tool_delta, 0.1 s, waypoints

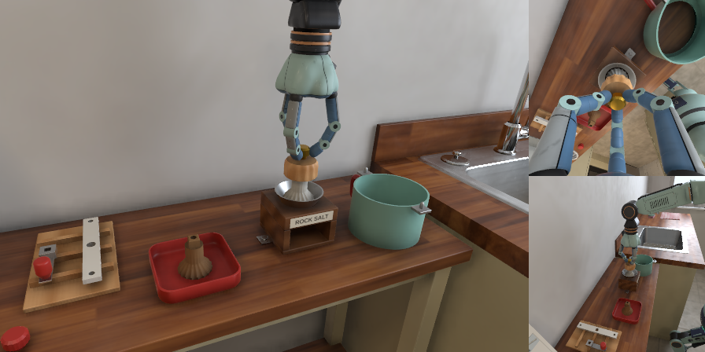R 68 214 575, 0 100 -2, 51 -1 -86, 20, tips 0 -18 146, 16 9 146, -15 9 146. Base. Camera 381, 1 42 91, 100 -3 0

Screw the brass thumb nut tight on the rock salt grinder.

R500500499500500500486t500505498i492496496m508496496
